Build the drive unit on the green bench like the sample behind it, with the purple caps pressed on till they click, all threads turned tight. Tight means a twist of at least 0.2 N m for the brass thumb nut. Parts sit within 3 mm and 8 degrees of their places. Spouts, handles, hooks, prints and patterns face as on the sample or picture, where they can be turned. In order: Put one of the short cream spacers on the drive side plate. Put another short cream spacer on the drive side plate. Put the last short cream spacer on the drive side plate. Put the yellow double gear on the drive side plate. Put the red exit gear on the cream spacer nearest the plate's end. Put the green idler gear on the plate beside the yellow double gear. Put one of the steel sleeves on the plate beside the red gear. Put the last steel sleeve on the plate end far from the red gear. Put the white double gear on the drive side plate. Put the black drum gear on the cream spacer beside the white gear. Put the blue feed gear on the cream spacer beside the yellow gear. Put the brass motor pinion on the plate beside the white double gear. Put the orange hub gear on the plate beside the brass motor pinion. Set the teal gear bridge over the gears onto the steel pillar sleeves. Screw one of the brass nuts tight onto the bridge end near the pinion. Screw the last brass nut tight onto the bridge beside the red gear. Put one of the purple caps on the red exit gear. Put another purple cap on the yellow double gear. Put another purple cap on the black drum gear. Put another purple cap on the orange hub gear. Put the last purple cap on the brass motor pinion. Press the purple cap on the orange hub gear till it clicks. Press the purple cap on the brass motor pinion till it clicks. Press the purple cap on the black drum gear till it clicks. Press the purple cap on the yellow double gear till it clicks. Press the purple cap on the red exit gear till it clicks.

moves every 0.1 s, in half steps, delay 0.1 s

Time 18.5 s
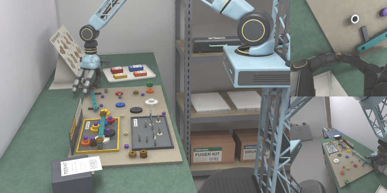C522 R425657669498600496462496408007t500483658i530624657m500513660r470624657e512512662

Rt500502499i500494505r500494505
Ri500493505m500496499r500493505
Ri500495504r500495504
Ri500495504r500495504
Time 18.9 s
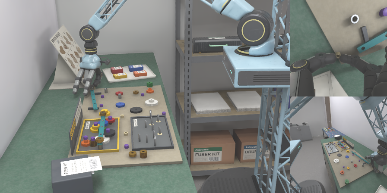C522 R425657669498600496462496408007t500483658i530618662m500513660r470618662e512512662

Ri500496503r500496503
R500498500i500495504r500495504
R500492500
R504482494
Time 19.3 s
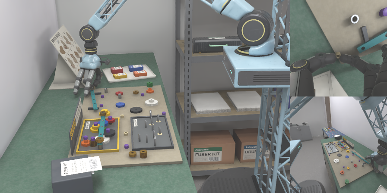C522 R425657669498600496462496408007t500482658i530612666m500512660r470612666e512512662

R511472483500494500500i500498501r500498501
R522464463500484500500
R538458438500474500500
R553460415500466500500
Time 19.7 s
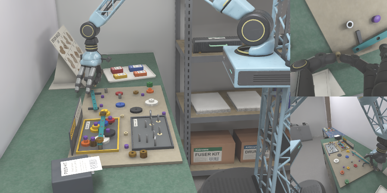C522 R427652666498600496466496406007t500482658i530609669m500512661r470609669e515507660

R564464400500460498500
R568474394500456498500
R570484392500456498500
R570492390500454500500
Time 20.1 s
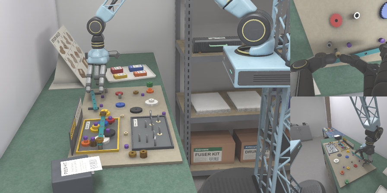C522 R440644646499600497494497400007t500482658i530609668m500512661r470609668e523495653

R570496390500454500500
R570498392498456498500
R570500390498456498500
R570500392498456498500
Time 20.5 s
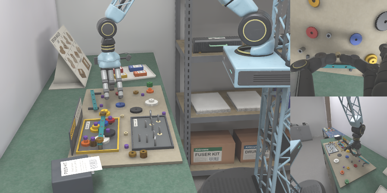C522 R455643622500600497527497404007t500482658i530609668m500512661r470609668e528487645

R570498390500456498500
R570498390500454500500
R570500390498454500500
R570500390498456498500
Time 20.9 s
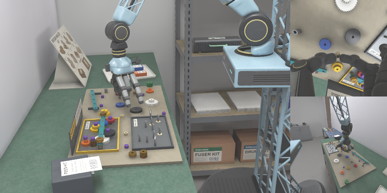C522 R470643599501600498557497418007t500482658i530609668m500512661r470609668e531483635

R570500392500456498500
R570500392500456500500
R572498390498456500500
R570498392498456498500
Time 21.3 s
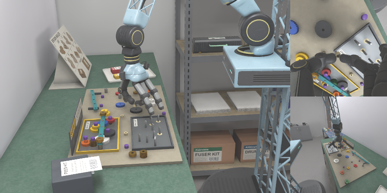C522 R485643576502600499581498441007t500482658i530609668m500512661r470609668e532481625

R570500392498454498500
R566502398498458498500
R559504407500462500500
R546506429500470500500
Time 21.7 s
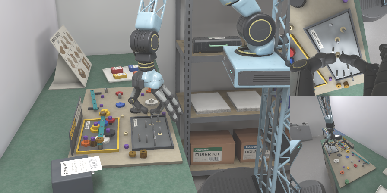C522 R500643553503600499595497470007t500482658i530609668m500512661r470609668e532482614

R531508452498480500500
R515504475498490500500
R507502490
hold
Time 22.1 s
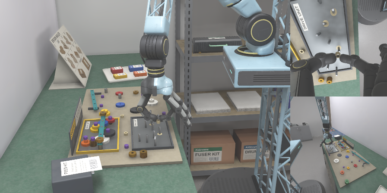C522 R507645542503600500599497486007t500482658i530609668m500512661r470609668e531483606

hold
hold
R502506500
R502514500
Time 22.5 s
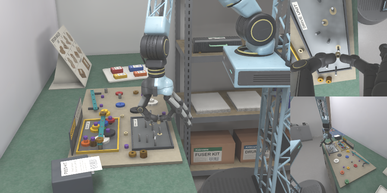C522 R507645542503600500599497486007t500482658i530609668m500512661r470609668e531483606

R502516500
R502514500
R500510500
R500510500
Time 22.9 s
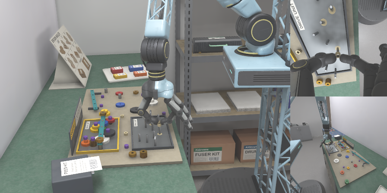C522 R508648542503600500599497486007t500482658i530609668m500512661r470609668e529485605

R500508500
R500510500
R500514500e495506490
R500520502e493510486
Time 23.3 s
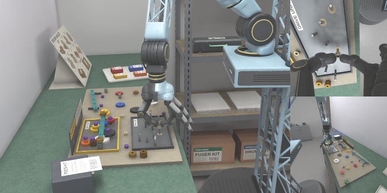C522 R508650542503600500599497486007t500482658i530609668m500512661r470609668e528486604

R500524502e489514485
R500524500e489514487
R500518500e493510490
R500510500e496506494
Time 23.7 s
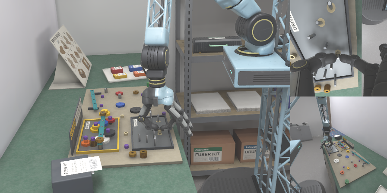C522 R508655542503600499599497486007t500483658i530609668m500512661r470609668e526489601

Re498502496
hold
hold
hold
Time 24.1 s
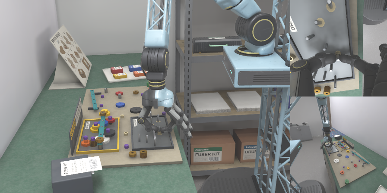C522 R507656542503600500599497486007t500483658i530609668m500512661r470609668e526489600

Rt500501500m500498499
Rt500501500m500499500
R500496500t500499500m500501500
hold
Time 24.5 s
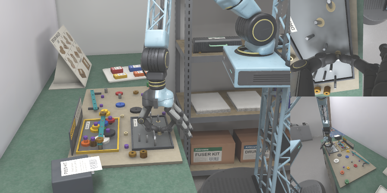C522 R507656542503600500599497486007t500482658i530609668m500512661r470609668e526489600

R500494502t500498500m500502500
R500490502t500496500i500506496m500505500r500506496
R500482500t500494500i500510493m500507500r500510493
R500474500t500496500i500511492r500511492
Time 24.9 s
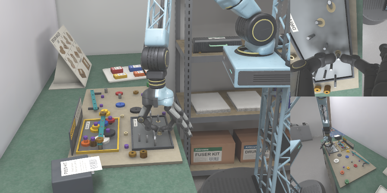C522 R507655542503600499599497486011t500481658i530610668m500515661r470610668e526488601

R492468502500508498500t500498500i500509493r500509493
R482470501500518498500i500506495r500506495
R464478502500534498500i500504497r500504497
R450486501500550498500m500500499
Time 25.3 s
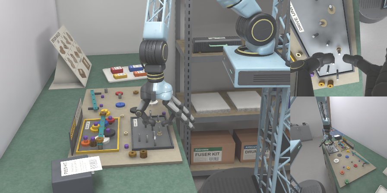C522 R506649542504600499598496480020t500477658i530622659m500520661r470622659e529486604

R436494502498564498500i500501499r500501499
R428498502498572496500
R424500504498576496500
R426502502498576498500i500503497r500503497
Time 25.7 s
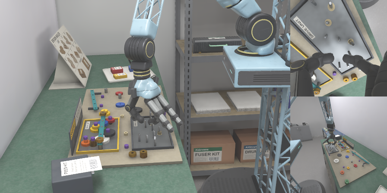C522 R493647542505600497580494440020t500477658i530623659m500520660r470623659e527487605

R434506502498568500500
R442510503498558500500
R458512504498542502500
R474512500498526502500
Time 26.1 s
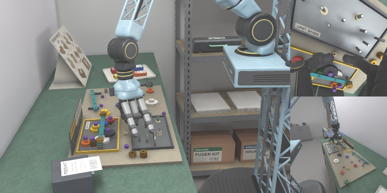C522 R479648542504600493540492409020t500477658i530622660m500520660r470622660e524490603

R490506499i500504496r500504496
hold
hold
hold
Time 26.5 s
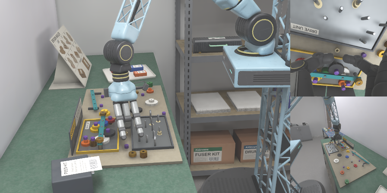C522 R475650542503600491529491405020t500477658i530622660m500520660r470622659e523491602

R502508500
R502516500
R502522500
R502526500
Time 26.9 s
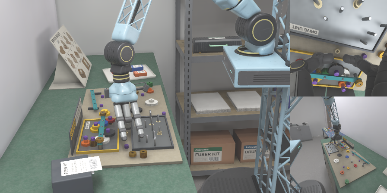C522 R475651542502600491530491405020t500477658i530622660m500520660r470622660e522492601

R502524500
R500520500
R500512500
R500508500
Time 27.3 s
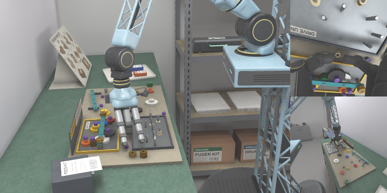C522 R476656542503600491530491405020t500477658i530622660m500520660r470622660e520495600

hold
hold
hold
Rt500504500i500503497m500497500r500503497
Rt500505500m500495500
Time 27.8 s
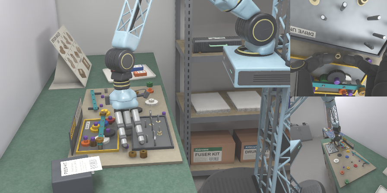C522 R475657542502600491530491405020t500477658i530622660m500520660r470622660e520496599

Rt500505500
Rt500504500m500495500
Rt500504500m500495500
Rt500504500m500495500
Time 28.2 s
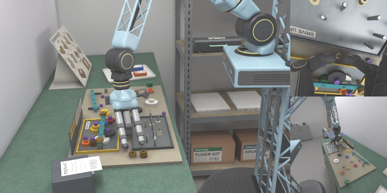C522 R475657542502600491530491405009t500482658i530621660m500514660r470621660e520496599

Rt500501499m500500501
Ri500502498m500497498r500502498
Ri500499500r500499500
Rt500502499i500498502m500495498r500498502
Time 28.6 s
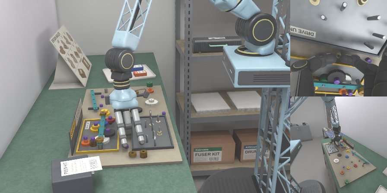C522 R475657542502600491530491405007t500483658i530620661m500513660r470620661e520496599

Ri500498501m500496498r500498501
hold
Ri500500499r500500499
R500496500
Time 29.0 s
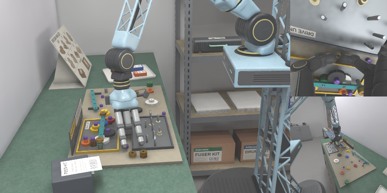C522 R475657542502600491530491405007t500483658i530613667m500513660r470613667e520496599

R500490500
R500482500
R500472500
R504466504500496500500
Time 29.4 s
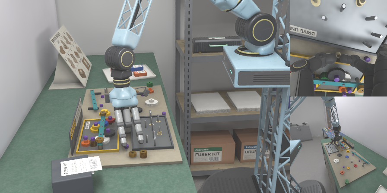C522 R476654542502600491530491405007t500483658i530611668m500513660r470611668e521494600

R511462511502488500500
R527462522502474500500
R542466534502458500500
R559474548502442500500
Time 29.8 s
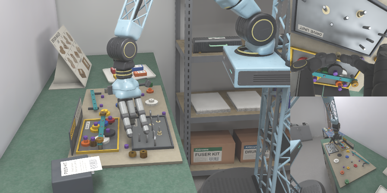C522 R479647545503600493543492410007t500483658i530611668m500513660r470611668e525489604

R569484556504428502500e530468540
R571494558504426502500
R565502552504434502500
R550504541502450502500
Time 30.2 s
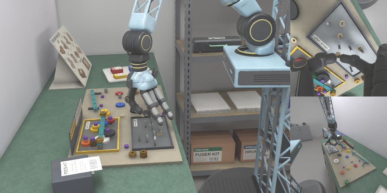C522 R494644557504600497581495442007t500483658i530611668m500513660r470611668e531482613

R535504526500466500500
R519502515500480500500
R506502506
hold
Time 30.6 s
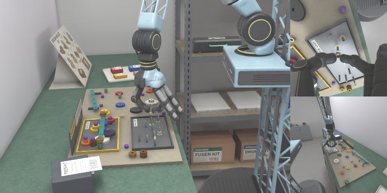C522 R500645562503600498592497462007t500483658i530611668m500513660r470611668e533480617

hold
hold
R500506500
R500514500
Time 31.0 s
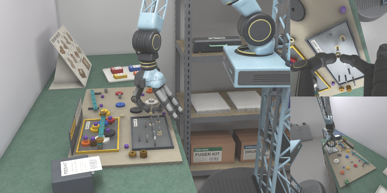C522 R500645562503600498592497461007t500483658i530611668m500513660r470611668e533480617

R498516500
R500514500
R500512500
R500510500
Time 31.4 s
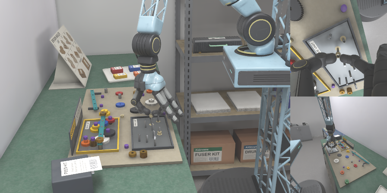C522 R500648562503600498592496461007t500483658i530611668m500513660r470611668e531482616

R500508500
R502508500
R500514500
R500520500
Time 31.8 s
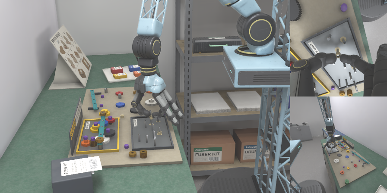C522 R500650562503600498592497461007t500483658i530611668m500513660r470611668e530483615

R500524502
R500524500
R500518500
R500510500
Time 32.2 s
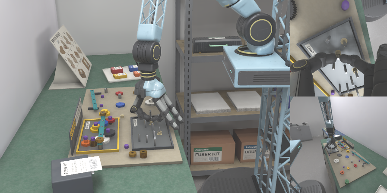C522 R500655562503600498592496461007t500483658i530611668m500513660r470611668e527486613

hold
R500502500
hold
hold
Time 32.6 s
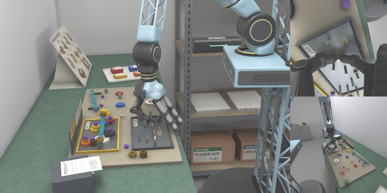C522 R500656562503600498592497461007t500483658i530611668m500513660r470611668e526486612

Rt500501499i500504497r500504497
R500498500t500501500i500502499m500499500r500502499
R500496500t500499500i500501500m500501500r500501500
R500496502
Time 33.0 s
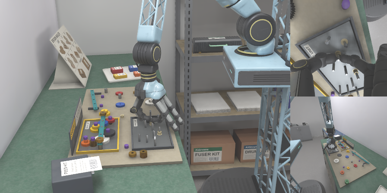C522 R500656562503600498592497461007t500483658i530611668m500513660r470611668e526486612

R500494502t500498500m500502500
R500490500t500497500i500505496m500504500r500505496
R500482500t500494500i500508494m500507500r500508494
R500474502t500496500i500510492r500510492
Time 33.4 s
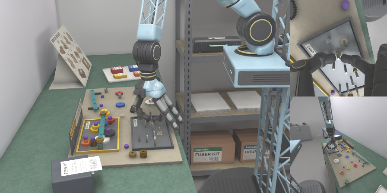C522 R500654562503600498592497461012t500481658i530611668m500516660r470611668e527486613

R492468508500498500500i500509493r500509493
R477470513500496498500i500508493r500508493
R454478527500494496500i500505496r500505496
R436486540498490496500i500505496r500504496
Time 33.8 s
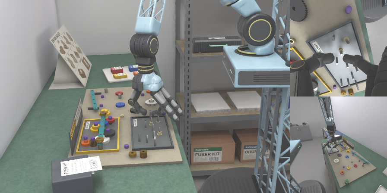C522 R497648564504600499593496463020t500477658i530620661m500521660r470621660e530483617

R419494553498486496500i500504496
R408500559498486496500
R413506555498486498500i500503497
R425512548500488498500i500503497
